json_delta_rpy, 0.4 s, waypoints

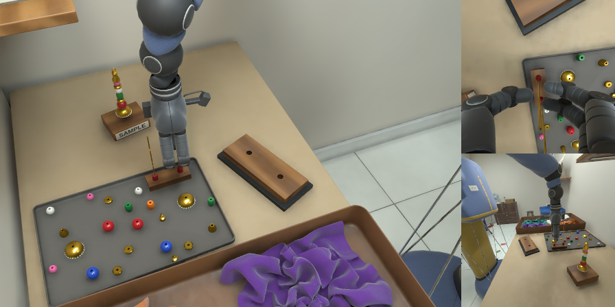R 820 -208 85, 0 1 -100, -9 100 1, 15, tips 0 -19 159, 15 18 160, -15 18 160. Base. Camera 787 453 820, -9 -66 -75, -99 13 1

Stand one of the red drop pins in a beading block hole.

{"arm": {"position": {"x": -1.0, "y": 0.7, "z": 1.1}, "rotation": {"roll": 0.0, "pitch": -0.1, "yaw": 0.0}, "grip": 0.04, "thumb": {"thumb_x": 0.0, "thumb_y": 5.0, "thumb_z": 0.0}, "index": {"index_x": 0.0, "index_y": -5.0, "index_z": 0.0}, "middle": {"middle_x": 0.0, "middle_y": -5.0, "middle_z": 0.0}}}
